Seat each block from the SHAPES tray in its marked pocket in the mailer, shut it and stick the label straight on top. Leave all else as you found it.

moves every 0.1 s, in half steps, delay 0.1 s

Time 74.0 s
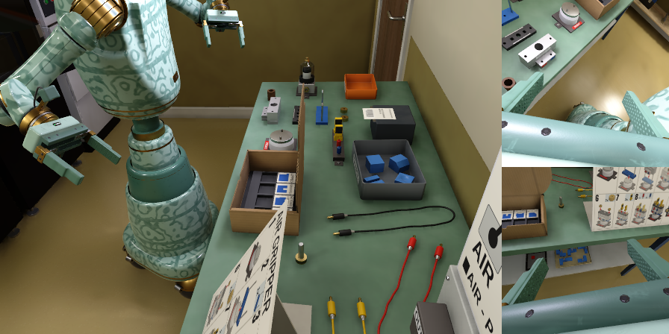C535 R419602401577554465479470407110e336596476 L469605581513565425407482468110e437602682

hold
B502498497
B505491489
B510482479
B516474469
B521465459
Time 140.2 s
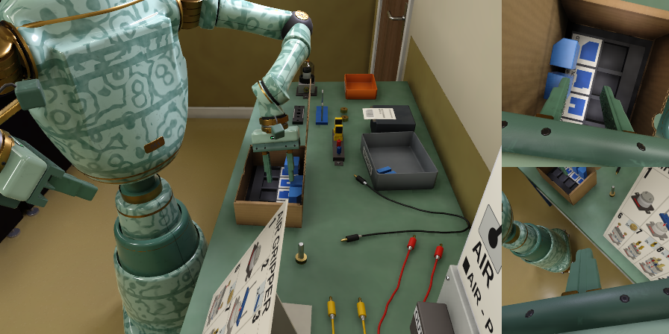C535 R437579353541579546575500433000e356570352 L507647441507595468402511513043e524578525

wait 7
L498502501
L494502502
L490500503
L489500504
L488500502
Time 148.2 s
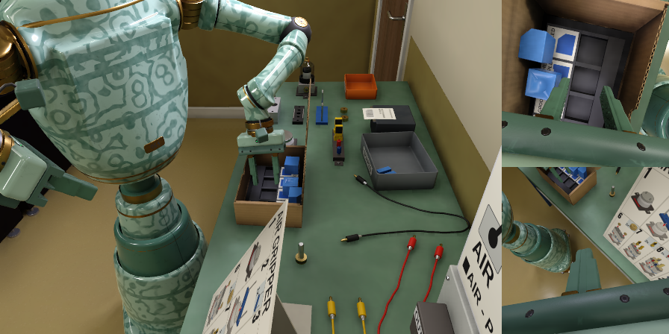C535 R437579353541579546575500433000e356570352 L498649442506595468402511514043e523582524

L494498502
hold
hold
L500484500
L502470499
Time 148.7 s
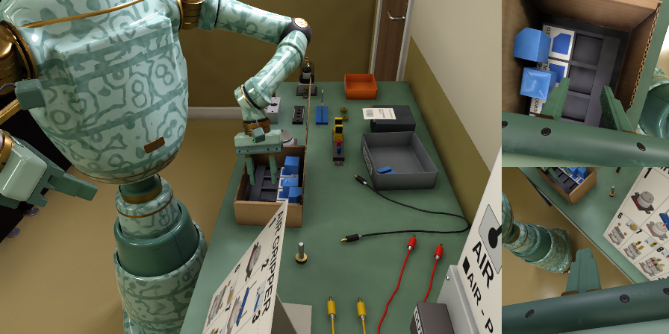C535 R437579353541579546575500433000e356570352 L497649442506595468402511514043e523582523

L507472489
L516484476
L522492468
L523498466
L522500464
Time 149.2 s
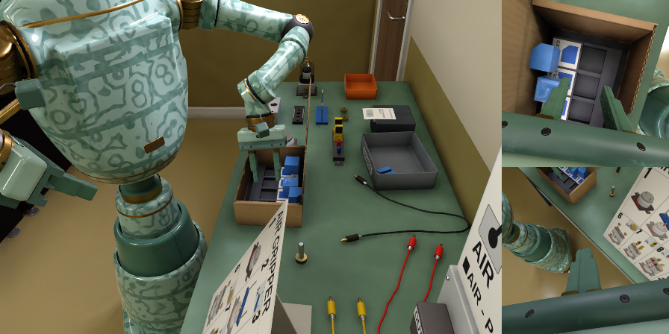C535 R437579353541579546575500433000e356570352 L500644438506595468402511514043e524580521

L523500466
L520502471
L518504476
L510502486
hold
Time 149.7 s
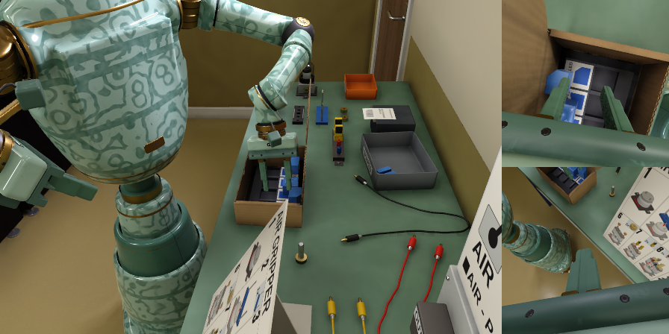C535 R437579353541579546575500433000e356570352 L505645429506595468402511514043e524580514

L500500500
L498500501
hold
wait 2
L498504501
L498506501
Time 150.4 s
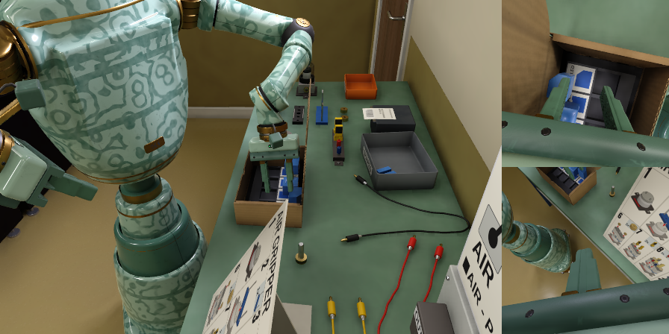C535 R437579353541579546575500433000e356570352 L506645429506595468402511514043e524580514

L500506500
hold
L499502502
L499502502
L500504500
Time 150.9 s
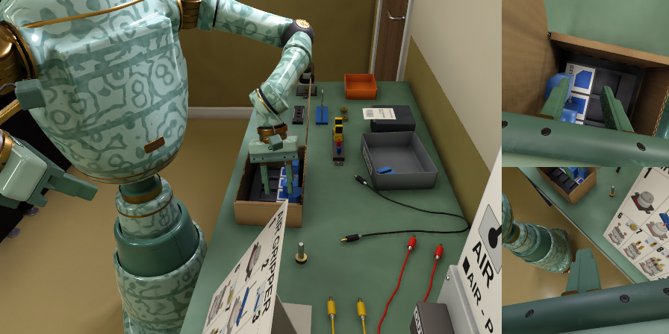C535 R437579353541579546575500433000e356570352 L506646429506595468402511514043e523581514

hold
L500498500
hold
hold
hold
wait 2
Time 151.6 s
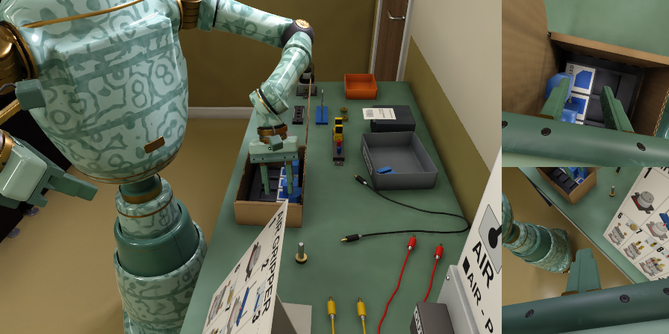C535 R437579353541579546575500433000e356570352 L506646429506595468402511514043e523581514

L500500500
L500502500
L498502501
L494502502
L489502504498500501500
L486502502
L486504502
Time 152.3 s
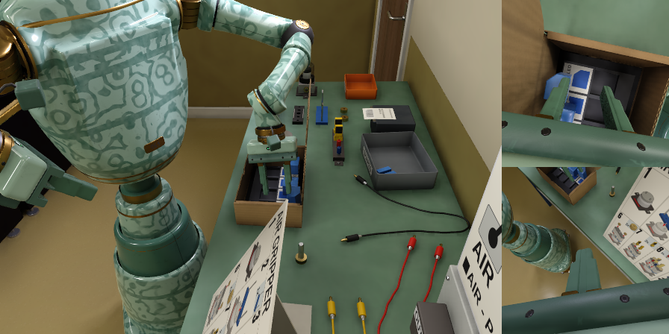C535 R437579353541579546575500433000e356570352 L504647429507594467402512514043e523581514

L489504504
L489506504
L487508504
L487508504
L489510504
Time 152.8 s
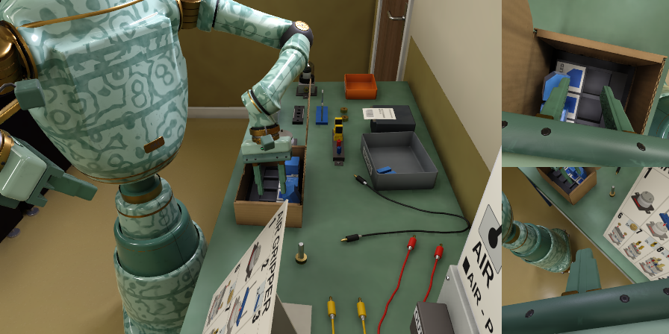C535 R437579353541579546575500433000e356570352 L501647429507594467402512514043e523582514

L490512503
L490512503
L490504501
L488502502
L488502502
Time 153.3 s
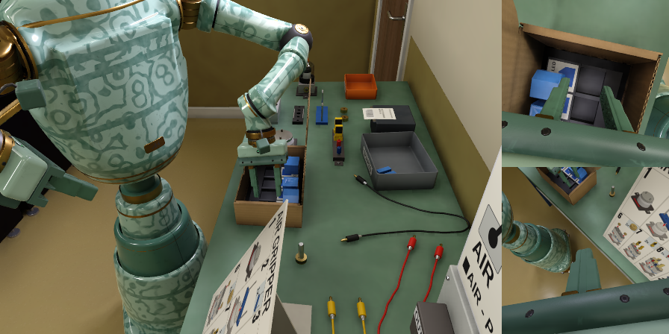C535 R437579353541579546575500433000e356570352 L499649430506594467402511514043e522584513

L489502504
L487500504
L488498502
hold
hold
